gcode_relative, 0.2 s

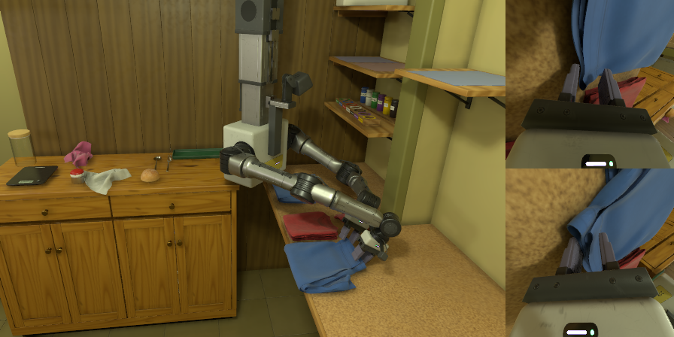R 651 -209 43, -43 -28 -86, -60 -63 50, 30. L 559 -118 43, -19 -51 -84, -68 -55 49, 34. Base. Camera 1025 -1384 891, -55 73 -39, 79 61 2

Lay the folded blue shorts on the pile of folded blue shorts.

T1 G91 G1 X6.0 Y3.8 Z4.7 A1.6 B-1.5 C0.0 S38.3
T2 G91 G1 X4.5 Y4.2 Z4.1 A1.3 B-1.4 C0.0 S37.9
